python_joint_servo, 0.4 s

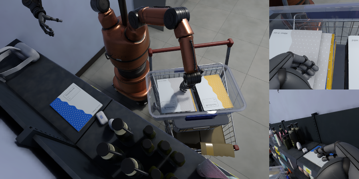R joints 11 11 3 106 60 66 -41, 433 -90 1265, -35 84 -40, 91 40 5, 81, tips 13 -10 103, 18 89 104, 3 90 105, -11 90 102. L joints 72 40 14 78 -32 61 -131, 195 656 902, -23 52 -82, 9 85 52, 40, tips 12 -13 105, 18 -65 105, 3 -66 105, -11 -67 103. Torso joints 160. Camera 736 710 1757, -36 -36 -86, -57 81 -10
right.servo_j([0.189, 0.195, 0.049, 1.846, 1.043, 1.146, -0.712])
right.gripper.move(0.081)
right.move_thumb(0.013, -0.010, 0.103)
right.move_index(0.018, 0.089, 0.104)
right.move_middle(0.003, 0.090, 0.105)
right.move_ring(-0.011, 0.090, 0.102)
left.servo_j([1.261, 0.697, 0.246, 1.353, -0.560, 1.066, -2.282])
left.gripper.move(0.040)
left.move_thumb(0.012, -0.013, 0.105)
left.move_index(0.018, -0.065, 0.105)
left.move_middle(0.003, -0.066, 0.105)
left.move_ring(-0.011, -0.067, 0.103)
torso.move(0.160)

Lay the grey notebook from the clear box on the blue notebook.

left.servo_j([1.168, 0.597, 0.267, 1.515, -0.402, 0.982, -1.920])
left.move_thumb(0.013, -0.013, 0.105)
left.move_ring(-0.011, -0.066, 0.102)
